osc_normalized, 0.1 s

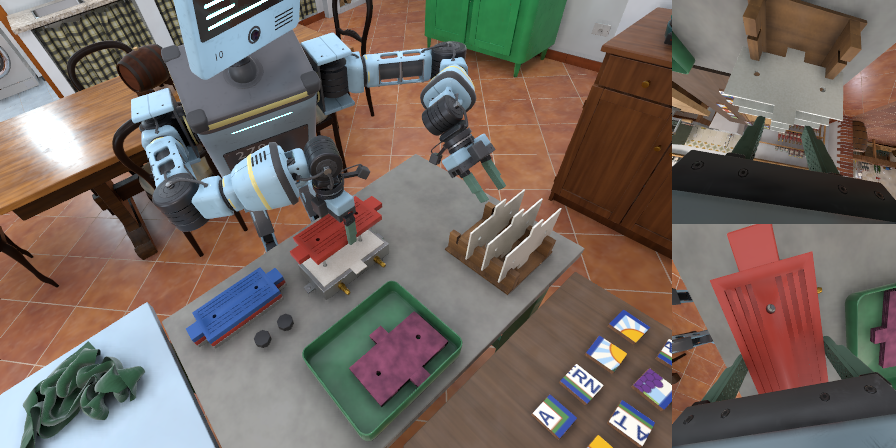R 484 62 148, 1 0 -100, 97 25 1, 100. L 596 412 182, 75 18 -64, -24 97 -1, 52. Base. Camera 1068 -92 810, -66 17 -73, 39 91 -14

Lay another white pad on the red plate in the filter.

[0.000, 0.000, -0.014, 0.000, 0.000, 0.000, -0.63, 0.040, 0.012, -0.042, 0.000, 0.000, 0.000, 0.06, 0.000, 0.000, 0.000]
